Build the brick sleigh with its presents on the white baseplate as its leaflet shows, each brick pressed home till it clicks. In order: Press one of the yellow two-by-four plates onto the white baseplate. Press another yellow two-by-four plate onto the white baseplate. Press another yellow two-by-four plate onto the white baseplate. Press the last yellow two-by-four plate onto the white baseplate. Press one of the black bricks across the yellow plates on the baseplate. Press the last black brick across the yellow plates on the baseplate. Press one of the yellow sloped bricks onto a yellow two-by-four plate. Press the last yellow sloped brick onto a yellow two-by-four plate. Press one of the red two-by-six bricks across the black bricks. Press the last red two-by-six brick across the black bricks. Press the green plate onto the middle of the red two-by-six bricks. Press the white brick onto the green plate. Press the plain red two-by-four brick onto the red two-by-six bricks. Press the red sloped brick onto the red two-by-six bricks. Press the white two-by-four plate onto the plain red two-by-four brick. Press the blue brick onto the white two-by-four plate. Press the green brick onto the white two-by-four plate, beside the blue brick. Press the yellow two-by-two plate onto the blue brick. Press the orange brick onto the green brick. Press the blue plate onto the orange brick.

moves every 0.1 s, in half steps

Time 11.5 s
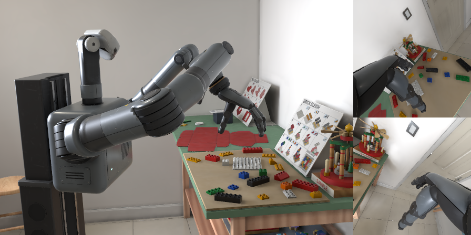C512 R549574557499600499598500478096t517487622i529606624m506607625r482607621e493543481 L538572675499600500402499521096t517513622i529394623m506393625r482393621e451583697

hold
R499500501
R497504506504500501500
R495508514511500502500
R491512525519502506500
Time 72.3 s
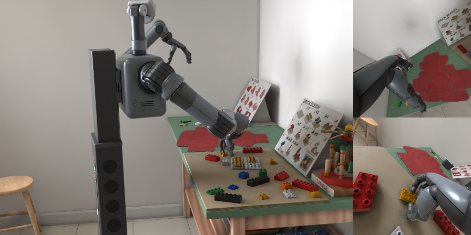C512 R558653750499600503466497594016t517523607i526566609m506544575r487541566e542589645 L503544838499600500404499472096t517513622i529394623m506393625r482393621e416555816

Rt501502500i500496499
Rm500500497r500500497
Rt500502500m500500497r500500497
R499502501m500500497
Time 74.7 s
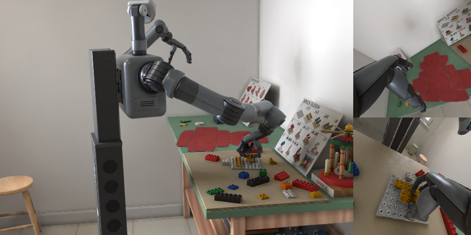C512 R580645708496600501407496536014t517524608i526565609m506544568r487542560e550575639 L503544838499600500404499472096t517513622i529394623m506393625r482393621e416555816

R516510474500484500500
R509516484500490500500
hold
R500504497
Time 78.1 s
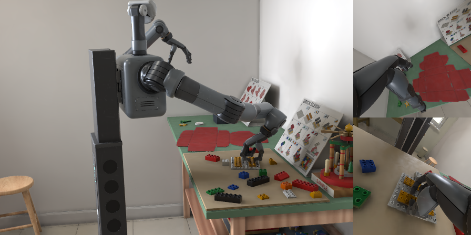C512 R582647705499600494403501526003t517533608i525561609m506544575r487540567e551574643 L503544838499600500404499472096t517513622i529394623m506393625r482393621e416555816

R498498496510500498500t501496499i500497499m500500498r500500499
R499500499507500498500i500498500m500501500r500501500
R500502500504500498500t500502500m500500501r500500501
R500502500t500504500m500500501r500500501
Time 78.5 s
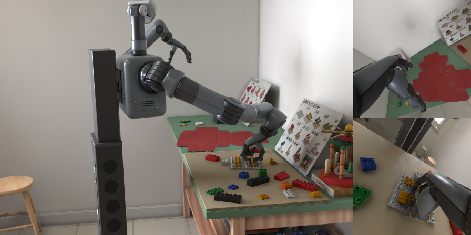C512 R582647704500600499403501526005t517530607i525559609m506544575r487540567e550575640 L503544838499600500404499472096t517513622i529394623m506393625r482393621e416555816

R500504500t500504500i500499500
R500506500t500504500
R500512500t500501499i500498499m500500499r500500499
R500518500t500501500i500500501m500500499
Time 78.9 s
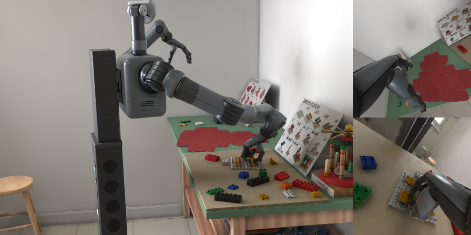C512 R582649704500600499403501526001t518534607i525557608m506544574r487540567e550575640 L503544838499600500404499472096t517513622i529394623m506393625r482393621e416555816

R500522500i500499500
R500530497t500502500i500498500m500500498r500500498
R501534499i500498500m500500497r500500497
R501538499m500500497r500500497
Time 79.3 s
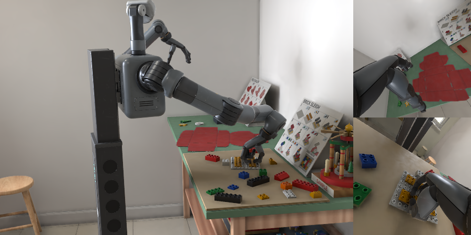C512 R582650704501600499404501526000t518534605i525556605m506544572r487540564e550576642 L502543838500600500404500472096t517513622i529394623m506393625r482393621e416555816

Rm500500497r500500497
hold
Rm500500497r500500497
hold
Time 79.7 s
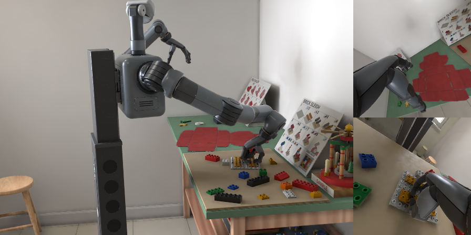C512 R582650704501600499404501526000t518534604i525556605m506544568r487540560e550576642 L502543837500600500404500472096t517513622i529394623m506393625r482393621e416555816

Rm500500497r500501497
hold
hold
R501520499i500500503e500500500
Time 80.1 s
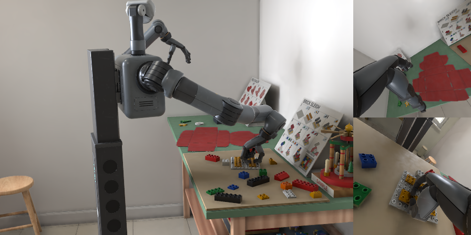C512 R582650704501600499404501526000t518534604i525556605m506544566r487541558e550576642 L502543837500600500404500472096t517513622i529394623m506393625r482393621e416555816

R501506499t499499503i500503504m500500503r500499503e504494496
R503488497t499496503i500507504m500500506r500498506
R501474499501500501500t499494502i501508503m500500506r500498507
R499470499m500500506r500500505
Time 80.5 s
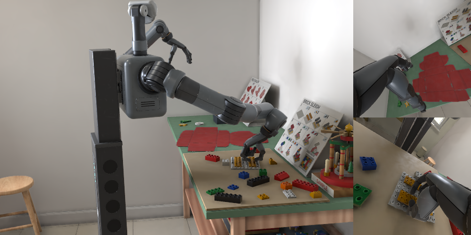C512 R582646704500600499404500526007t517530607i525563609m506544572r487539565e551574640 L504544838499600500404499472096t517513622i529394623m506393625r482393621e416555816

R497476497
R500486497
R501492501
L503502500
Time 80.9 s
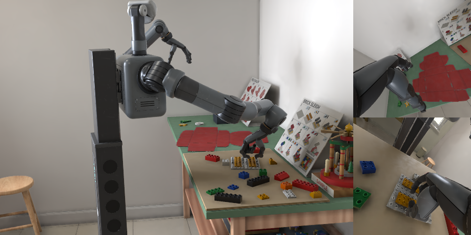C512 R582644704500600499404500526009t517529607i525564609m506544575r487540567e551573638 L503544838499600500404499472096t517513622i529394623m506393625r482393621e416555816

R500500500
hold
L497500500
hold
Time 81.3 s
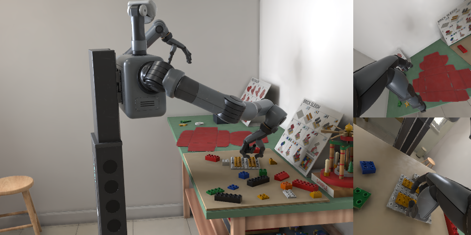C512 R582644704500600499404500526009t517529607i525564609m506544575r487540567e551573638 L503544838499600500404499472096t517513622i529394623m506393625r482393621e416555816

L500500500
Rt500499501i500502502
R499500501t500493508i501510510m500501511
Rt499478515i502525516m500510531
R500500500t500466513i503533511m500538545
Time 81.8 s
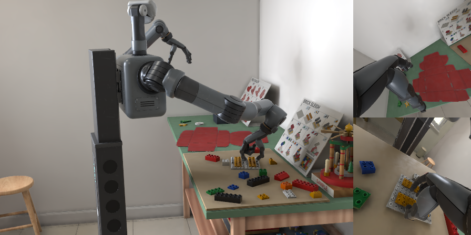C512 R582644704500600499404500526035t516514620i527584624m506548599r487540567e551573638 L503544838499600500404499472096t517513622i529394623m506393625r482393621e416555816

Rt500469506i503528503m500559535
Rt501480500i501514499m500545516
Ri501506498m500527501
Rt500497499i500502499m500511499
